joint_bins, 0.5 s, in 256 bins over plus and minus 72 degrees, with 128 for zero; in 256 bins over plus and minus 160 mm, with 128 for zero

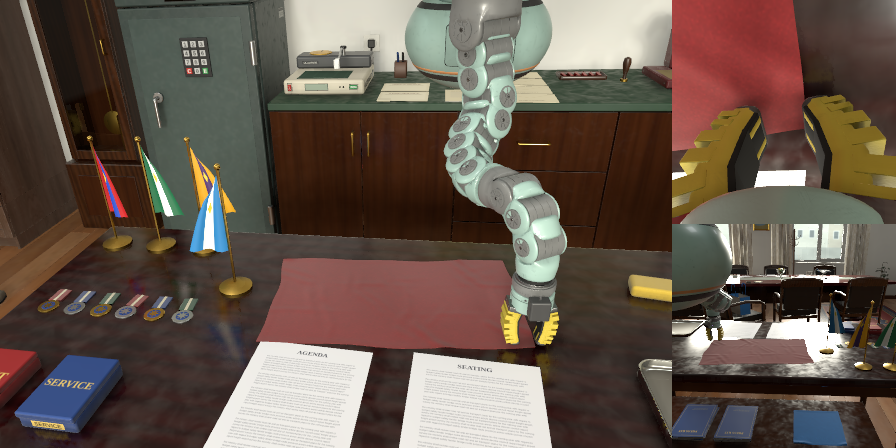R joints -45 5 27 19 52 -32 29, 586 87 18, 1 0 -100, -9 100 0, 27. Torso joints 654. Camera 1371 -83 631, -87 -18 -45, -18 98 -5

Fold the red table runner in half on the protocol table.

127 128 128 128 127 129 128 75 128
